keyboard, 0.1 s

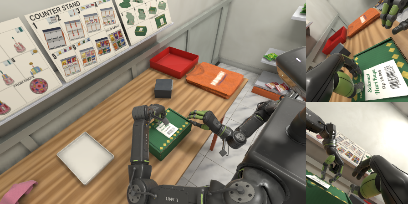R 149 680 565, -78 35 52, -29 -94 20, 18, tips 15 31 125, 24 63 125, 6 63 125, -10 40 66, -21 39 60. L -5 719 600, 6 99 13, -47 15 -87, 19, tips 15 -31 124, 23 -65 125, 6 -64 125, -10 -41 66, -21 -39 60. Base. Camera 816, -4 70 72, 100 6 0

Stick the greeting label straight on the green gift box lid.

R> d10 r5 w22 q2 l1 L> d5 s4 z3
